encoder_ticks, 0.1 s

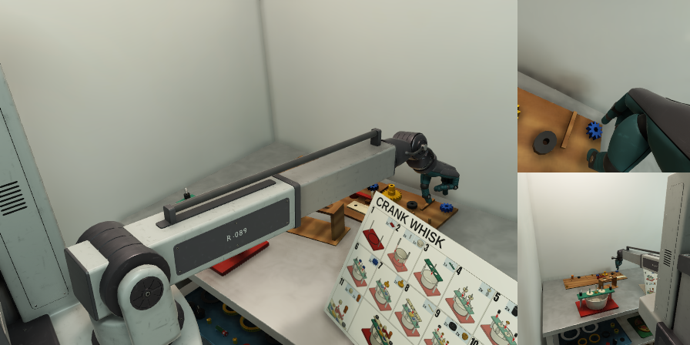R joints -7 84 288 -10 -46 16, 929 106 926, 4 -1 -100, 100 -7 4, 24, tips 15 18 122, 15 78 123, 6 36 87, -9 31 79, -18 32 70. Torso joints 696. Base. Camera -63 -720 1701, 42 78 -47, 84 -52 -11
1964,3008,288,1933,1526,2227,24,15,18,122,15,78,123,6,36,87,-9,31,79,-18,32,70,696,0,0,2048

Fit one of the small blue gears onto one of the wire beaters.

1985,3009,308,2031,1532,2071,25,15,18,122,15,78,123,6,37,87,-9,31,78,-18,32,71,696,0,0,2048
